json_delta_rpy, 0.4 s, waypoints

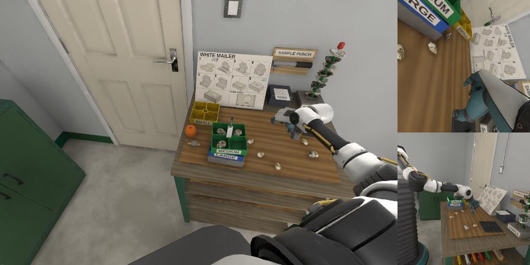R 426 -631 71, 13 -36 -92, 93 36 -2, 44, tips 15 6 124, 15 87 126, 6 43 74, -10 40 66, -22 39 59. Base. Head -24 49. Camera 58 -43 694, 60 -26 -76, -41 -91 -1

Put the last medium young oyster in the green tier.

{"arm": {"position": {"x": 1.8, "y": 3.2, "z": 1.4}, "rotation": {"roll": -0.2, "pitch": 0.1, "yaw": 0.0}, "grip": 0.45, "thumb": {"thumb_x": 0.2, "thumb_y": 0.5, "thumb_z": -0.2}, "index": {"index_x": 0.0, "index_y": 0.1, "index_z": 0.0}, "middle": {"middle_x": -0.3, "middle_y": 0.3, "middle_z": 0.1}, "ring": {"ring_x": 0.0, "ring_y": -0.1, "ring_z": 0.0}, "little": {"little_x": -0.1, "little_y": 0.1, "little_z": 0.0}}, "base": {"forward": 42.7, "left": 25.7, "turn_left": -10.1}}
